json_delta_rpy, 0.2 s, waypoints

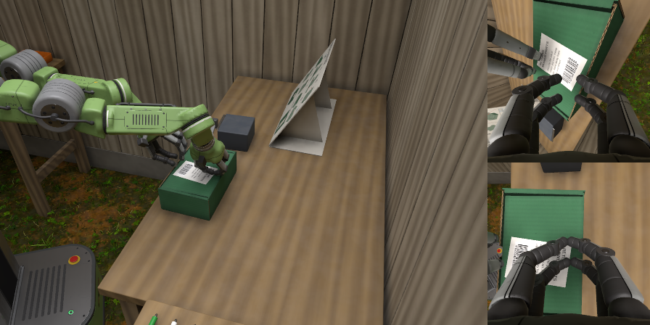R 708 -192 884, 24 38 -89, 86 -51 1, 0, tips 19 -8 145, 18 5 146, -18 9 144, -18 -4 144. L 606 -128 897, 56 -20 -81, -76 26 -59, 21, tips 18 19 147, 18 -18 147, -18 -18 147, -18 18 147. Base. Camera 535 -1131 1640, 21 76 -61, 96 -27 0

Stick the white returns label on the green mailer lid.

{"right": {"position": {"x": -50.0, "y": 31.4, "z": -7.5}, "rotation": {"roll": 0.4, "pitch": 0.6, "yaw": 0.1}, "thumb": {"thumb_x": 0.0, "thumb_y": 2.0, "thumb_z": -1.3}, "index": {"index_x": 0.0, "index_y": -3.1, "index_z": -2.0}, "middle": {"middle_x": 0.0, "middle_y": -1.9, "middle_z": 0.4}, "ring": {"ring_x": 0.0, "ring_y": 1.2, "ring_z": 0.6}}, "left": {"position": {"x": 22.3, "y": 82.2, "z": 47.7}, "rotation": {"roll": -0.4, "pitch": -1.2, "yaw": -5.5}, "grip": 0.31, "thumb": {"thumb_x": 0.0, "thumb_y": 8.9, "thumb_z": 0.0}, "index": {"index_x": 0.0, "index_y": -9.8, "index_z": -0.1}, "middle": {"middle_x": 0.0, "middle_y": -9.3, "middle_z": -0.5}, "ring": {"ring_x": 0.0, "ring_y": 9.3, "ring_z": 0.0}}, "base": {"forward": 0.1, "left": 0.0, "turn_left": 0.0}}
